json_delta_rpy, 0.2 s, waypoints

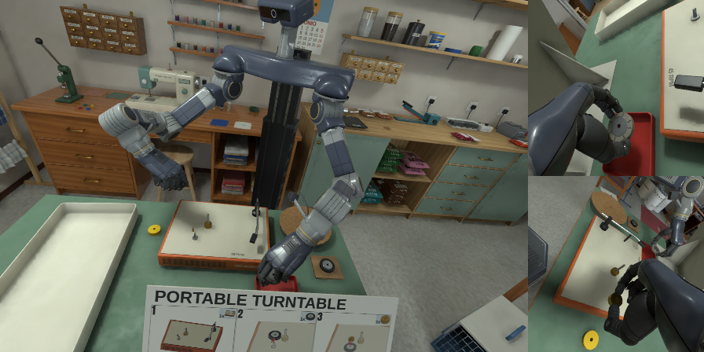R 540 -151 153, 1 0 -100, -19 98 0, 8, tips 17 31 106, 19 62 108, 7 45 63, -10 43 56, -22 42 51. L 622 228 83, 3 -2 -100, -82 58 -3, 41, tips 15 -18 124, 24 -74 125, 6 -75 125, -10 -43 56, -22 -42 51. Base. Camera 1001 256 634, -80 -21 -56, -35 93 14

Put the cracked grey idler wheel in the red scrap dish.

{"right": {"position": {"x": 0.3, "y": 0.0, "z": -0.9}, "rotation": {"roll": -0.2, "pitch": 0.4, "yaw": -0.7}, "grip": 0.00, "thumb": {"thumb_x": 0.0, "thumb_y": 4.1, "thumb_z": -2.1}, "index": {"index_x": 0.2, "index_y": -7.8, "index_z": -3.3}, "middle": {"middle_x": 0.0, "middle_y": -0.7, "middle_z": -0.4}, "ring": {"ring_x": -0.2, "ring_y": -0.6, "ring_z": 0.6}, "little": {"little_x": 1.1, "little_y": -1.7, "little_z": 1.4}}, "left": {"position": {"x": 2.5, "y": 23.4, "z": -24.6}, "rotation": {"roll": 0.2, "pitch": 0.1, "yaw": 0.7}, "grip": 0.27, "thumb": {"thumb_x": 0.9, "thumb_y": -13.7, "thumb_z": -2.2}, "index": {"index_x": -0.8, "index_y": 6.7, "index_z": -1.1}, "middle": {"middle_x": 0.0, "middle_y": 6.6, "middle_z": -1.5}, "ring": {"ring_x": -0.1, "ring_y": -0.3, "ring_z": -0.2}, "little": {"little_x": 0.7, "little_y": 0.8, "little_z": 0.5}}, "base": {"forward": 0.2, "left": 0.0, "turn_left": 0.0}}
